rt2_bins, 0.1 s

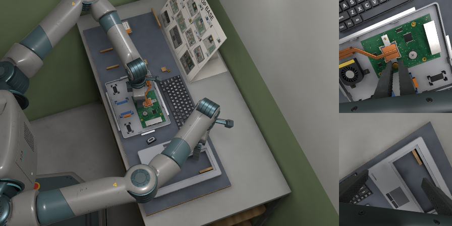R 746 51 970, 0 0 -100, -45 -89 0, 128. L 520 300 886, 0 0 -100, 1 -100 0, 13. Base. Camera 525 -632 2510, 6 47 -88, 99 -11 1

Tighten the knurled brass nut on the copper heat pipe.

0 128 128 128 128 128 128 0 128 128 128 128 128 128 255 128 128 128
